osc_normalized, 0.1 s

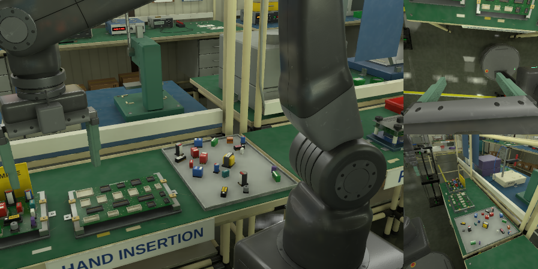R 258 403 297, 0 0 -100, 0 -100 0, 110. Camera -296 487 588, 77 -48 -42, -53 -85 -1

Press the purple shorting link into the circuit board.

[0.000, -0.002, -0.003, 0.000, 0.001, 0.000, -1.00]
